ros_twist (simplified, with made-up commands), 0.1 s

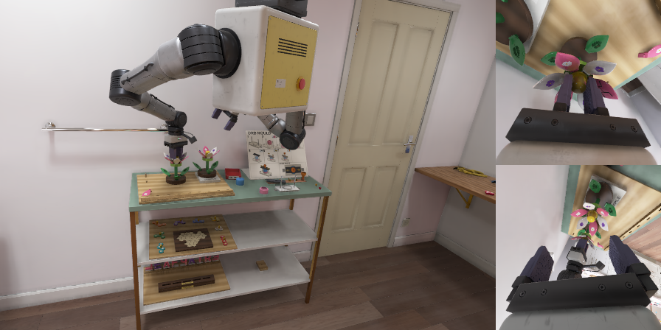R 408 -225 1024, 39 26 -88, -92 7 -38, 94. L 491 -21 868, 0 0 -100, 0 100 0, 22. Base. Camera -567 759 1280, 59 -74 -32, -76 -64 8

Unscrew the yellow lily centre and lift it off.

right_twist: {linear: {x: 0.000, y: 0.000, z: 0.000}, angular: {x: 0.00, y: 0.00, z: 0.00}}
right_gripper: {position: 0.094}
left_twist: {linear: {x: -0.007, y: -0.007, z: -0.010}, angular: {x: 0.00, y: 0.00, z: 0.70}}
left_gripper: {position: 0.000}
cmd_vel: {linear: {x: 0.000, y: 0.000}, angular: {z: 0.00}}
